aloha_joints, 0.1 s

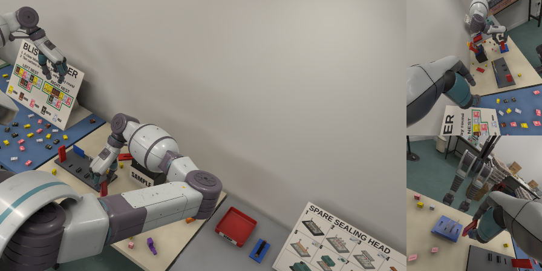R joints 84 25 -92 98 109 -88 -99, 475 33 128, -1 1 -100, -99 16 1, 12, tips 21 36 153, 23 81 154, 9 56 79. L joints 76 71 -57 88 114 -80 -61, 643 463 328, 0 0 -100, -26 96 0, 16, tips 22 -32 153, 23 -84 154, 9 -54 93. Torso joints 547. Base. Camera -224 -643 1274, 69 30 -66, 53 -83 17
[1.331, 1.231, -1.001, 1.528, 1.982, -1.390, -1.072, 0.14, 0.022, -0.032, 0.153, 0.023, -0.084, 0.154, 0.009, -0.054, 0.093, 1.459, 0.428, -1.611, 1.712, 1.910, -1.528, -1.735, 0.10, 0.021, 0.036, 0.153, 0.023, 0.081, 0.154, 0.009, 0.056, 0.079, 0.547, 0.000, 0.000, 0.000]

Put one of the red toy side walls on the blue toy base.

[1.330, 1.231, -1.001, 1.525, 1.982, -1.392, -1.074, 0.14, 0.022, -0.032, 0.153, 0.022, -0.084, 0.154, 0.009, -0.054, 0.093, 1.443, 0.457, -1.624, 1.719, 1.902, -1.527, -1.752, 0.00, 0.022, 0.048, 0.150, 0.024, 0.070, 0.151, 0.009, 0.056, 0.079, 0.547, 0.000, 0.000, 0.000]
